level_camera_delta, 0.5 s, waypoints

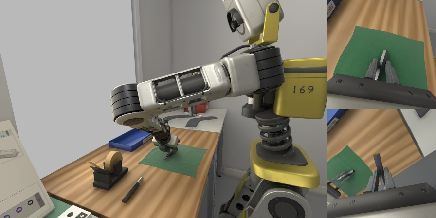R 163 223 925, 1 100 0, 76 -1 66, 16. L 31 364 746, 29 77 58, 90 0 -44, 24. Base. Camera 386, -1 20 98, 100 3 0

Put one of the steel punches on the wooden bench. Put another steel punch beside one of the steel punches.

R462563375500561500484 L449462409474498512518 B500500500
